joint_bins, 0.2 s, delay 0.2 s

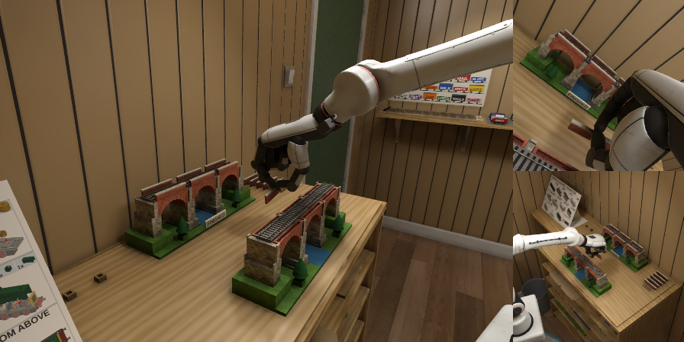R joints -19 -6 117 -13 28 -5, 596 189 141, 16 -2 -99, 93 33 15, 0, tips 24 55 155, 26 76 157, 9 64 89, -14 61 80, -31 60 72. Torso joints 423. Base. Camera 72 667 417, 74 -59 -32, -62 -79 2

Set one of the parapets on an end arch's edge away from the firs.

99 124 125 90 152 165 0 128 128 128 128 128 128 128 128 128 128 128 128 128 128 128 128 128 128 128
